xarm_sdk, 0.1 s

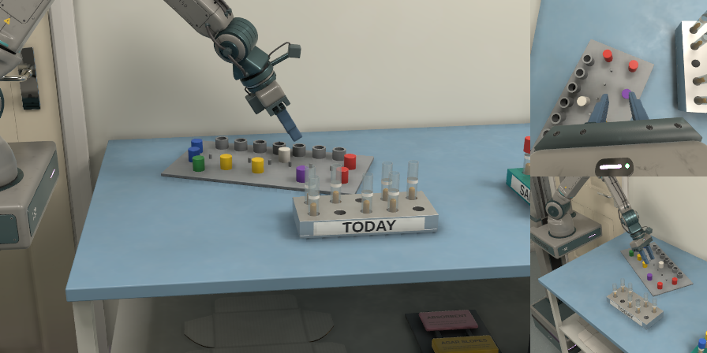R 669 99 962, 50 7 -86, 13 -99 -1, 36. Base. Camera 501 -1449 1492, 7 92 -38, 100 -8 -1
arm.set_servo_cartesian([669.1, 98.8, 962.5, -179.4, -30.2, 7.3])
arm.set_gripper_position(279)
base.move(0.0, 0.0, 0.0)

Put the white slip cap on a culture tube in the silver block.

arm.set_servo_cartesian([666.2, 152.0, 943.0, -179.1, -33.1, 4.6])
base.move(0.1, 0.0, 0.0)
